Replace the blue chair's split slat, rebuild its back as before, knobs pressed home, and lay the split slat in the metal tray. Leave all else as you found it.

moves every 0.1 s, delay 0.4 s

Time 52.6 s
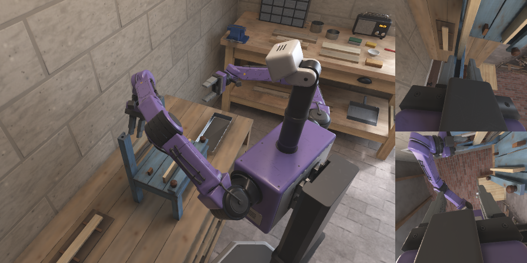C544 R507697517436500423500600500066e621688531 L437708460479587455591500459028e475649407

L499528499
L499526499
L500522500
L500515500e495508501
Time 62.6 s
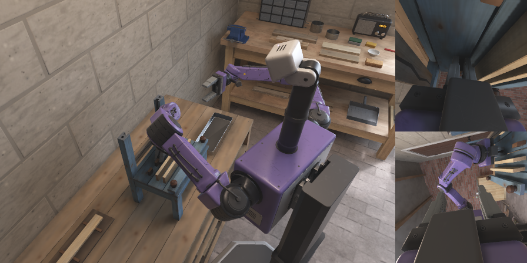C544 R507697517436500423500600500066e621688531 L457747461476583450591500458011e474660416

hold
hold
L500498500
L502492504
L504485508
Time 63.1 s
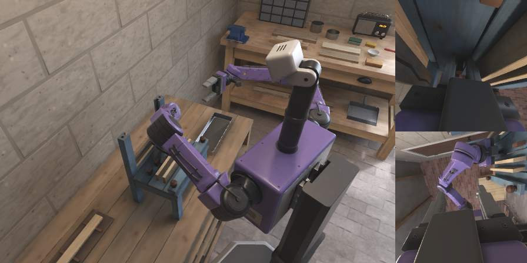C544 R507697517436500423500600500066e621688531 L457748461476583450591500458028e474660416

L504480512503500499500
L503479512507500497500
L501479513512500494500
L499478513517500492500
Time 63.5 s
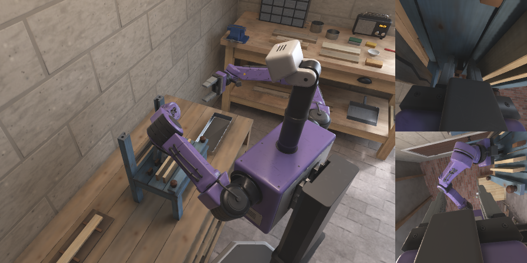C544 R507697517436500423500600500066e621688531 L458746462476583450591500458028e475659416

L498476514520500490500e481490467
L498474514521500490500e480492463
L498474515522500489500
L498474516522500489500
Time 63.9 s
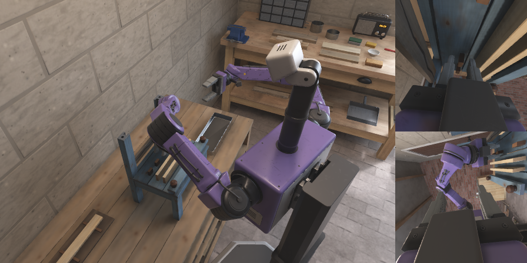C544 R507697517436500423500600500066e621688531 L459740466480588457591501458028e475657414

L497475517522500489500
L497477518522500489500
L496481521522500490500
L494486524522500490500
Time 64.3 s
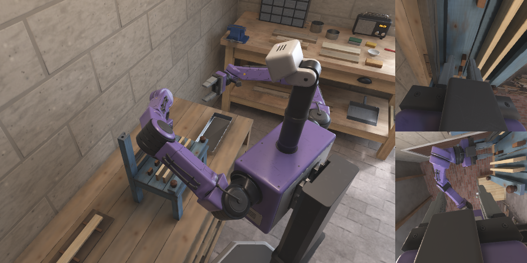C544 R507697517436500423500600500066e621688531 L458730472492598483591500458028e468653400

L492491527523500490500
L491494529523500489500
L491497530522500489500e485525489
L491498529520500490500e487525493
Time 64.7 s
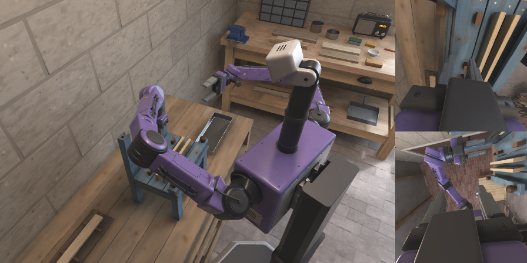C544 R507697517436500423500600500066e621688531 L456723478504600509591500458028e463655391

L493498525517500492500
L494498519513500494500
L497499511508500497500
hold
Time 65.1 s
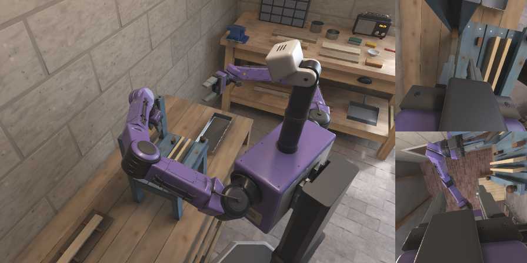C544 R507697517436500423500600500066e621688531 L454722487514594530591500457028e460660388

hold
hold
L502505503
L503511506
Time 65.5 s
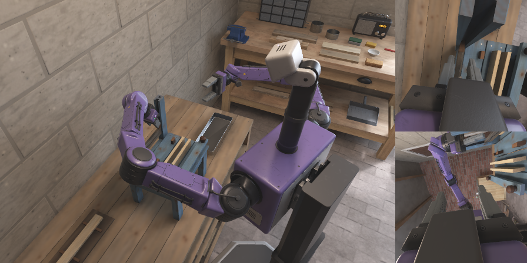C544 R507697517436500423500600500066e621688531 L452721493520588543591500458028e457666387

L505519510500500499500
L505522512
L505522511
L505518509501499500500
L503511505
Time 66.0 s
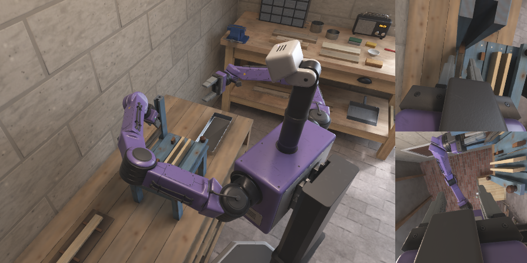C544 R507697517436500423500600500066e621688531 L453723494520588544590501457028e457667389

hold
hold
hold
L500500500500500500472
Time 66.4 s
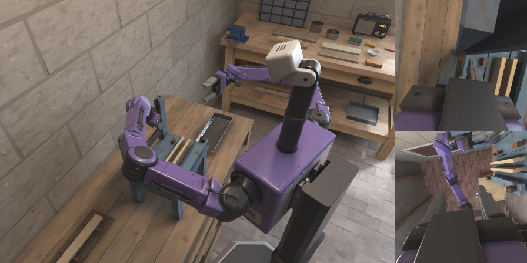C544 R507697517436500423500600500066e621688531 L454730498521587544591500458028e457669392

hold
hold
hold
L499499497
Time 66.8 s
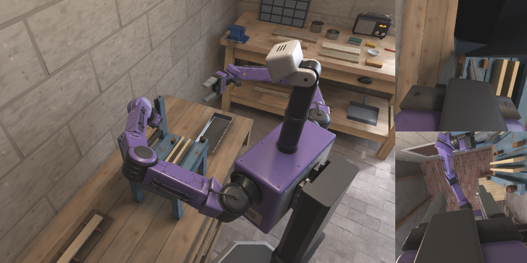C544 R507697517436500423500600500066e621688531 L454731498520587544591500458018e457670392

L496498491
L496496483
L499496477
L508498471e494498471
L518502464
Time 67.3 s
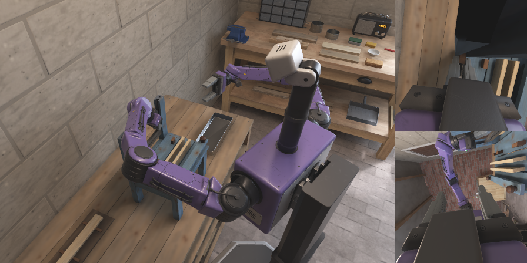C544 R507697517436500423500600500066e621688531 L454731498520587544591500458011e457669392

L525512461
L526527461
L522538468
L515541477
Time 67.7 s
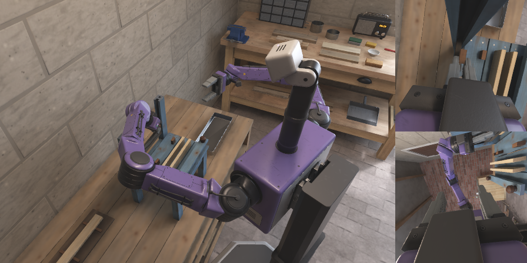C544 R507697517436500423500600500066e621688531 L455730489520587545591501459011e455668382

L509535487
L504526494
L502516498
hold
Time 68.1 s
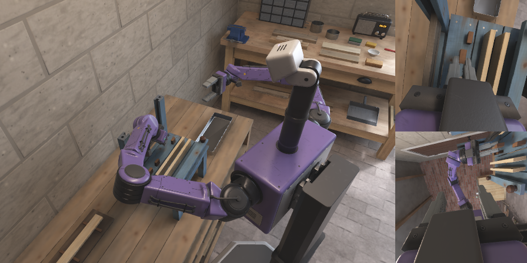C544 R507697516436500423500600500066e621688531 L463738478520587545591501459011e454669373

hold
hold
L500500499500501500517
hold
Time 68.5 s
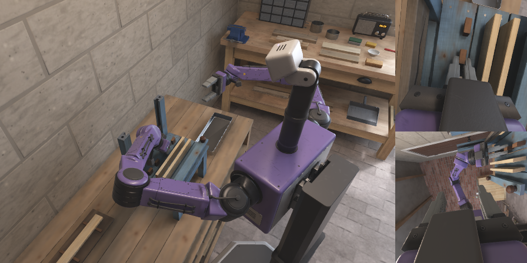C544 R507697517436500423500600500066e621688531 L464747476520587544591500458011e453672372

hold
hold
L500498500
L498492497e500501494
L496485493e501498489
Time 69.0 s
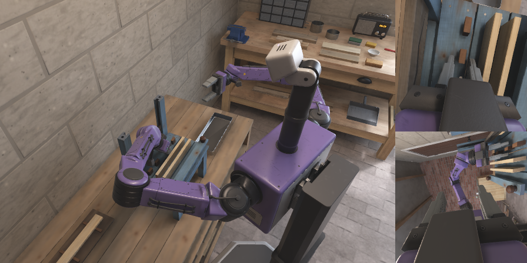C544 R507697517436500423500600500066e621688531 L464747476520587544591500458028e453672372

L494481490497499501500e502495490
L492482490494500503500
L489484491489500505500
L486486492485500507500
L483486492481500509500
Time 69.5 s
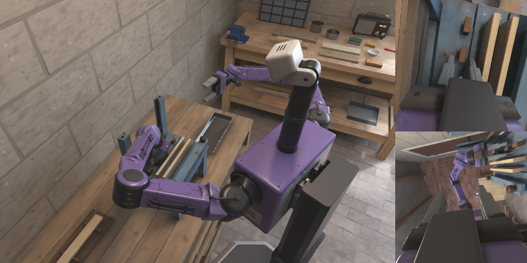C544 R507697517436500423500600500066e621688531 L464745475521587544591500458028e453672371

L482485491479500510500
L481483491478500510500
L481483490478500510500
L481483490479500510500
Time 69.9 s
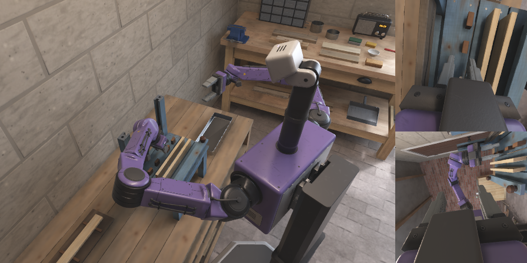C544 R507697516436500423500600500066e621689531 L460739471515593533591500458028e455666373

L481483490479500511500
L481483490479500511500e515487533
L480483490478500511500
L479485491478500510500
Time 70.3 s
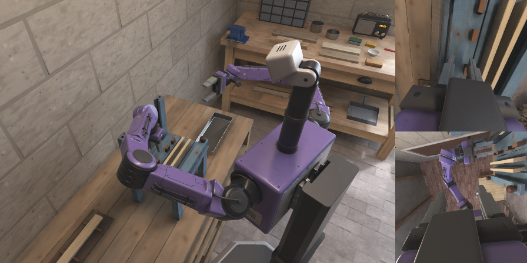C544 R507697517436500423500600500066e621689531 L453734468505599509591500458028e460658384

L478487490478500510500
L478490490479500510500
L479493490480500510500
L482496492484500508500
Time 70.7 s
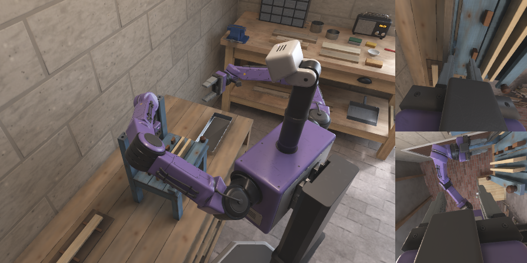C544 R507697517436500423500600500066e621688531 L447728465493599485591500458028e465654394

L486497494488500506500
hold
L496499498497500502500
hold
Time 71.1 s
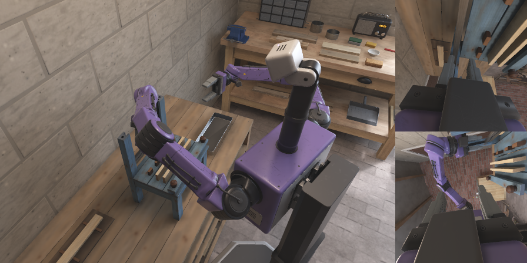C544 R507697517436500423500600500066e621688531 L440725462483591462591500458028e470654405

hold
hold
L500508500
L499517500
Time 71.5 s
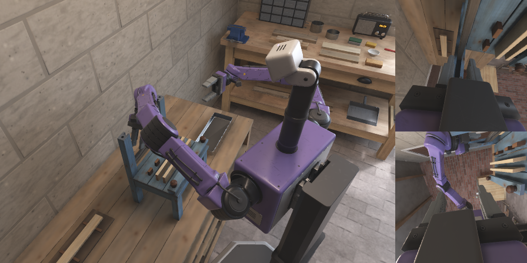C544 R507697517436500423500600500066e621688531 L437724461479587455591500458028e471655408

L499525499e493513502
L499528500
L500526500
L500523500
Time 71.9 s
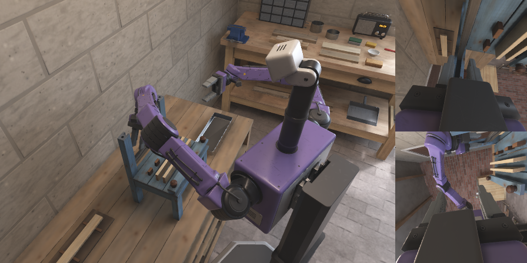C544 R507697517436500423500600500066e621688531 L437726461479587455591500458028e471655408

L500515499
hold
hold
L500500500
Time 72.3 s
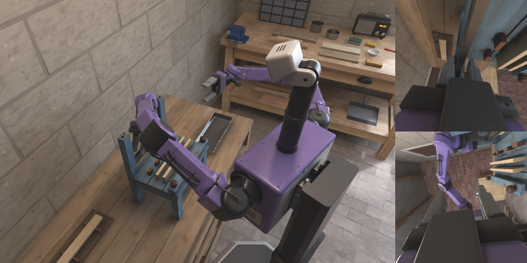C544 R507697517436500423500600500066e621689531 L437734461479587455591500458028e470659409

hold
hold
L500500500500501500472
hold
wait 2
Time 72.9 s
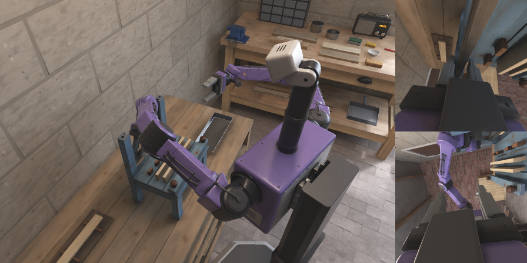C544 R507697517436500423500600500066e621689531 L437737460479587455591500458028e469660409

L500496500
L500489500
L500477500
L500463500
L500452500e508481495
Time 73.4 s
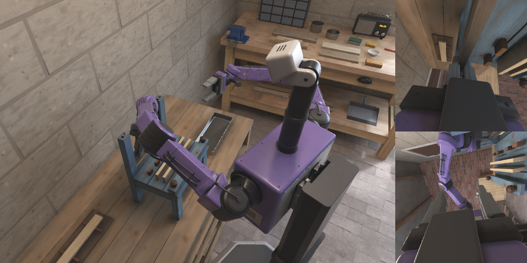C544 R507697517436500423500600500066e621689531 L437737461479587455590500457011e469660409

L500445500e509480494
L500442500e511480495
L500440500e513480497
L500440500e515481500
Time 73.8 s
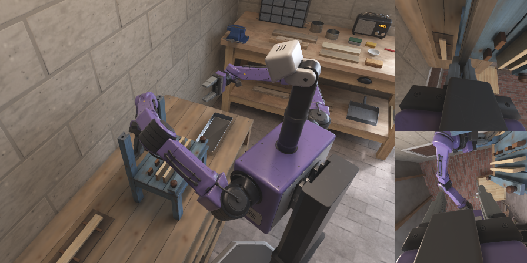C544 R507697517436500423500600500066e621689531 L437729460479587455591500458011e471656408

L500440500e516483502
L500442500e517485504
L500444500e517488506
L500453495e512488502
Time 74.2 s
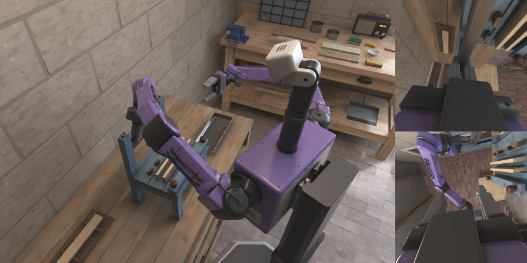C544 R507697517436500423500600500066e621688531 L437710460479587455591500457011e475649406

L499465486
L497474472
L495478456
L494478443
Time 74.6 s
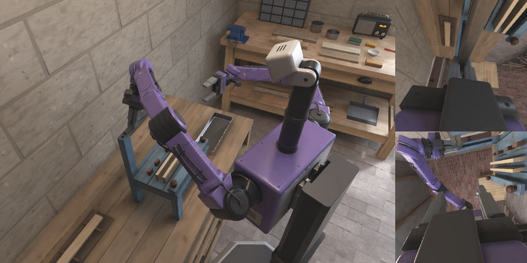C544 R507697517436500423500600500066e621689531 L437691461479587455590500457011e480645407

L494477435
L494477432e498483437
L494476432e500488438
L494477432e502492440
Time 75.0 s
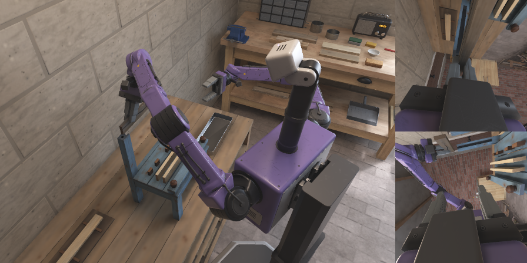C544 R507697517436500423500600500066e621688531 L436683454478587455590501457011e480640401

L493477432e506495442
L494482433e507499444
L494490434499499499500e502507443
L495508441e488523443
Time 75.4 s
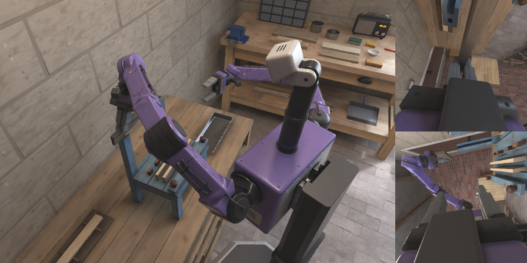C544 R507697517436500423500600500066e621688531 L434675432478587455590501457011e480633380

L495529452e476538446
L495550464e471547454
L496562475e475547464
L498568482e478546471
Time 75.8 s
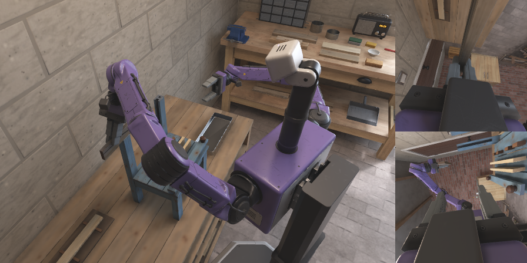C544 R507697517436500423500600500066e621688531 L432669407478587455590500457011e480635355

L500569485500500500500
L500569486
L500570485
L499570485e486557481
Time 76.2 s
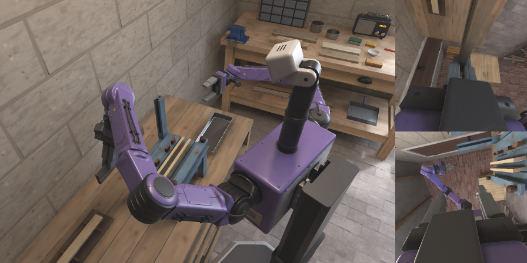C544 R507697516436500423500600500066e621688531 L430682396479587455591500458011e473646344

L499570485e490561481
L499569485
L499569485
L500569485
